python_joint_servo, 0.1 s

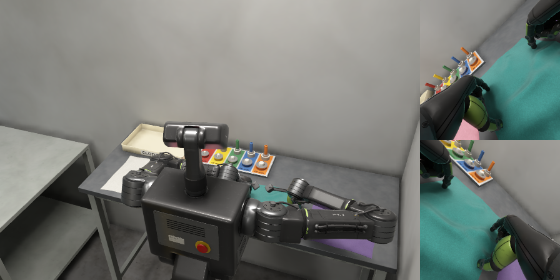R joints 74 70 -93 135 -141 64 -112, 397 -228 18, 0 0 -100, 99 14 0, 49, tips 15 3 124, 15 90 126, 6 43 75, -10 40 66, -22 39 59. L joints 64 16 -83 119 30 -99 84, 395 -33 18, 0 -1 -100, -99 15 0, 49, tips 16 -3 124, 15 -91 126, 6 -44 74, -10 -40 66, -21 -39 60. Torso joints 389. Base. Camera -787 -394 1172, 76 32 -57, 36 -93 -5
right.servo_j([1.298, 1.230, -1.619, 2.358, -2.454, 1.124, -1.948])
right.gripper.move(0.049)
right.move_thumb(0.015, 0.003, 0.124)
right.move_index(0.015, 0.090, 0.126)
right.move_middle(0.006, 0.043, 0.075)
right.move_ring(-0.010, 0.040, 0.066)
right.move_little(-0.022, 0.039, 0.059)
left.servo_j([1.121, 0.280, -1.450, 2.077, 0.524, -1.728, 1.465])
left.gripper.move(0.049)
left.move_thumb(0.016, -0.003, 0.124)
left.move_index(0.015, -0.091, 0.126)
left.move_middle(0.006, -0.044, 0.074)
left.move_ring(-0.010, -0.040, 0.066)
left.move_little(-0.021, -0.039, 0.060)
torso.move(0.389)
base.move(0.000, 0.000, 0.000)

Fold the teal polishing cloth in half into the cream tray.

right.servo_j([1.291, 1.228, -1.622, 2.353, -2.464, 1.118, -1.946])
right.move_index(0.015, 0.090, 0.125)
right.move_ring(-0.010, 0.040, 0.065)
right.move_little(-0.021, 0.039, 0.059)
left.servo_j([1.115, 0.281, -1.455, 2.072, 0.515, -1.720, 1.465])
left.move_index(0.015, -0.090, 0.125)
left.move_little(-0.021, -0.039, 0.059)
